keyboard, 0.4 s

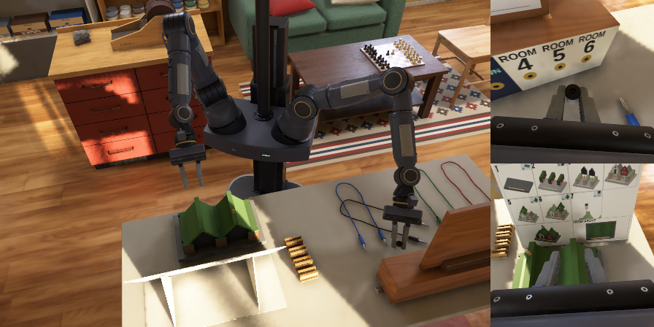R -201 912 832, 17 62 -76, -98 0 -22, 36. L 448 1098 715, -18 64 -75, -97 0 23, 19. Base. Camera 1148, -3 70 71, 100 4 0

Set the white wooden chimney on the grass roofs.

R> a8 r1 w15 q2 L> a13 r10 w2 x19
